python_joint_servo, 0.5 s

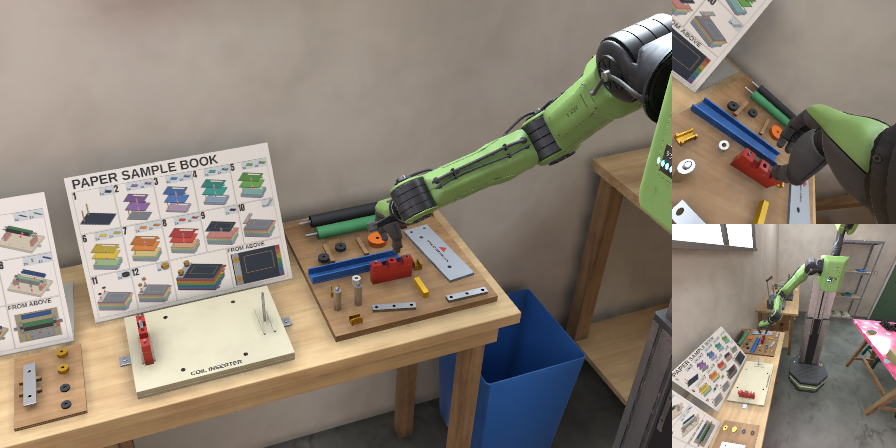R joints -16 42 97 -93 97, 283 -518 118, -15 -9 -98, -3 -99 10, 27, tips 15 26 124, 24 68 125, 6 68 125, -10 40 66. Torso joints 903. Base. Camera 800 614 1052, -27 -77 -58, -94 34 -1
arm.servo_j([-0.277, 0.738, 1.688, -1.626, 1.689])
arm.gripper.move(0.027)
arm.move_thumb(0.015, 0.026, 0.124)
arm.move_index(0.024, 0.068, 0.125)
arm.move_middle(0.006, 0.068, 0.125)
arm.move_ring(-0.010, 0.040, 0.066)
torso.move(0.903)
base.move(0.000, 0.000, 0.000)

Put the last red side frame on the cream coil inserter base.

arm.servo_j([-0.282, 0.741, 1.692, -1.627, 1.694])
base.move(-0.001, 0.000, 0.000)
